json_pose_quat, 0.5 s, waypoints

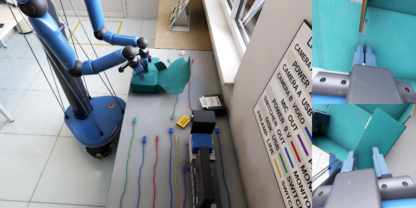R 462 6 868, 11 33 -94, 79 -60 -12, 37. L 432 193 756, 10 2 -99, 21 -98 0, 6. Base. Camera 860 -898 1720, -20 63 -75, 95 32 1
{"right": {"position": [0.462, 0.006, 0.868], "rotation": [0.127, -0.885, -0.429, -0.125], "gripper": 0.037}, "left": {"position": [0.432, 0.193, 0.756], "rotation": [0.005, -0.993, -0.107, -0.051], "gripper": 0.006}, "base": [0.000, 0.000, 0.000]}

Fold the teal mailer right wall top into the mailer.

{"right": {"position": [0.409, 0.009, 0.846], "rotation": [0.072, -0.660, -0.742, -0.092], "gripper": 0.024}, "left": {"position": [0.432, 0.193, 0.754], "rotation": [0.006, -0.993, -0.110, -0.053], "gripper": 0.000}}
